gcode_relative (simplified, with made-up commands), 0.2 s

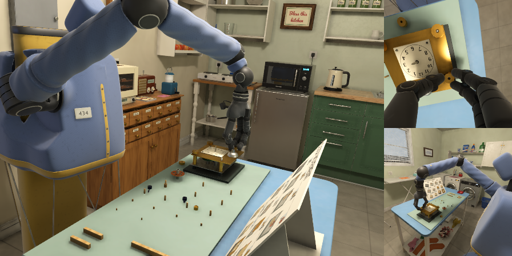R 653 271 103, 0 -1 -100, 16 99 -1, 12, tips 0 -19 176, 15 16 177, -15 16 178. Base. Camera 1141 -782 472, -53 81 -26, 82 57 8

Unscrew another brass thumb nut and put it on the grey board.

G91 G1 X0.6 Y0.4 Z-0.2 A0.2 B0.1 C19.6 S0.0
